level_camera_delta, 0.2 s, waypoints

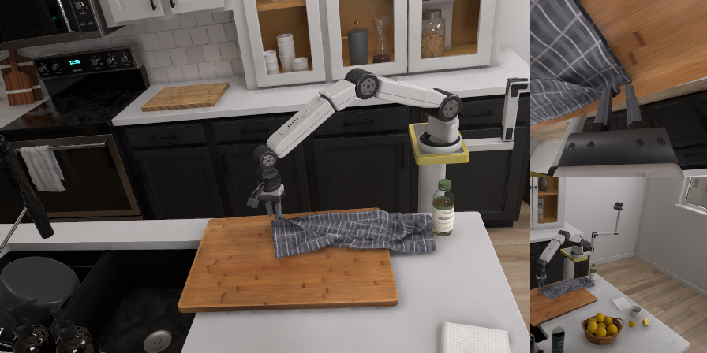R -90 746 1092, -1 100 -1, -92 0 39, 17. Camera 819, -8 49 87, 99 16 0

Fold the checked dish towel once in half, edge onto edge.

R499500507493512504500
